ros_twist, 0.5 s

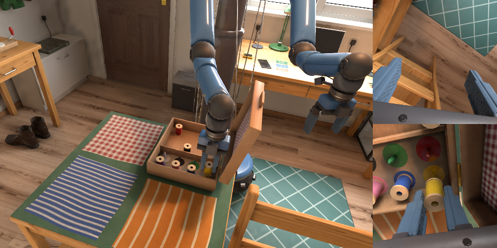R 646 -230 862, 13 -5 -99, 40 92 0, 28. L 622 141 995, 0 0 -100, 0 100 0, 94. Base. Camera 1171 -422 1465, -77 15 -62, 13 99 8

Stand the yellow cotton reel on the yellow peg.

right_twist: {linear: {x: -0.001, y: 0.000, z: -0.026}, angular: {x: -0.01, y: 0.00, z: -0.01}}
right_gripper: {position: 0.018}
left_twist: {linear: {x: 0.000, y: 0.000, z: 0.000}, angular: {x: 0.00, y: 0.00, z: 0.00}}
left_gripper: {position: 0.094}
cmd_vel: {linear: {x: 0.000, y: 0.000}, angular: {z: 0.000}}
